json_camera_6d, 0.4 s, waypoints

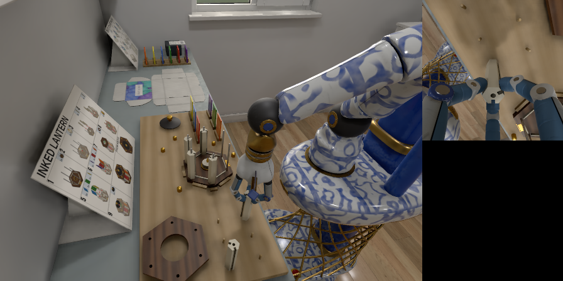R 102 147 629, -3 77 63, -74 -44 51, 17, tips 0 -16 145, 15 9 145, -14 8 145. Base. Camera 639, 3 -77 -64
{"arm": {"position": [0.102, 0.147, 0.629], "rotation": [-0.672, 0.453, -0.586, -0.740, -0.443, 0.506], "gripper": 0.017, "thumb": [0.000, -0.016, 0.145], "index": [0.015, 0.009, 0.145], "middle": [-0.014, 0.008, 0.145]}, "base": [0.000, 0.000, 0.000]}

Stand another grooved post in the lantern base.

{"arm": {"position": [0.103, 0.088, 0.606], "rotation": [-0.670, 0.459, -0.583, -0.742, -0.445, 0.502], "gripper": 0.003, "thumb": [0.000, 0.002, 0.135], "index": [-0.008, -0.004, 0.130], "middle": [0.009, -0.006, 0.130]}, "base": [0.000, 0.000, 0.000]}
